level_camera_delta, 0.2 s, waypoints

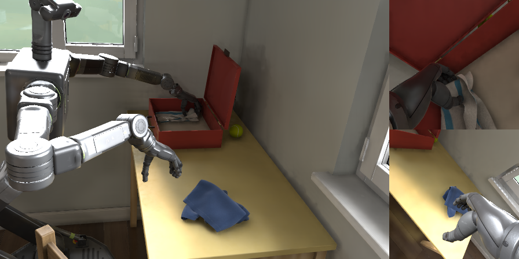R -60 655 1036, -1 100 0, 85 0 53, 81, tips 15 -1 124, 21 94 126, 4 95 125, -12 95 122, -27 94 107. L 46 788 1853, 17 98 4, -96 18 -20, 45, tips 15 -17 124, 21 -77 125, 4 -77 125, -13 -77 121, -27 -79 110. Base. Camera 818, 3 43 90, 100 -8 0

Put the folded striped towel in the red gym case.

R499500500500500500500i500499500m500500500r500500500l499502500 L490470500500500501501t500500500i500500500m500500500r500500500l500500500 B500501500
